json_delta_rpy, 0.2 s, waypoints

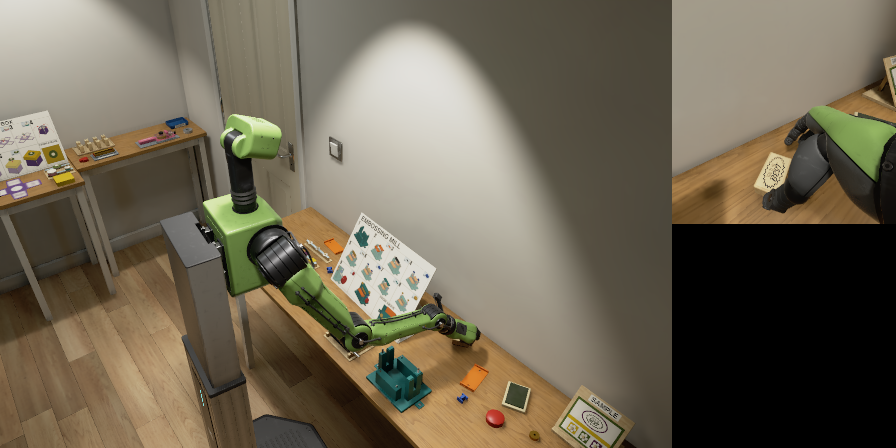R 670 -247 48, 34 35 -87, 70 -71 -1, 49, tips 15 3 125, 15 91 125, 6 43 74, -10 40 66. Base. Camera -335 -1155 1390, 41 72 -56, 86 -51 -2

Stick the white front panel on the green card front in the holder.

{"arm": {"position": {"x": -24.6, "y": -19.4, "z": 25.6}, "rotation": {"roll": -0.9, "pitch": 2.0, "yaw": -2.0}, "grip": 0.52, "thumb": {"thumb_x": 0.7, "thumb_y": 0.0, "thumb_z": 0.1}, "index": {"index_x": 0.0, "index_y": 0.1, "index_z": 0.0}, "middle": {"middle_x": 0.0, "middle_y": 0.3, "middle_z": -0.2}, "ring": {"ring_x": 0.0, "ring_y": 0.0, "ring_z": 0.1}}}
